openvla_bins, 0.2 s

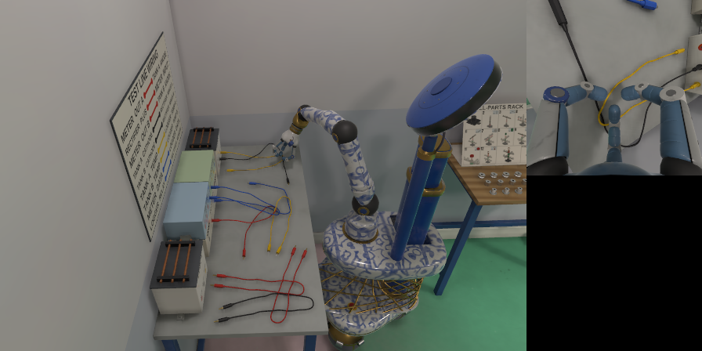R 81 -89 1829, -45 80 40, -73 -59 35, 23, tips 0 -20 133, 17 9 133, -17 10 133. Base. Camera 1134, -3 -78 -63

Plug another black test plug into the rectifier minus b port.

129 126 124 128 120 121 42 128 128 128 128 128 128 128 128 128 128 128 128
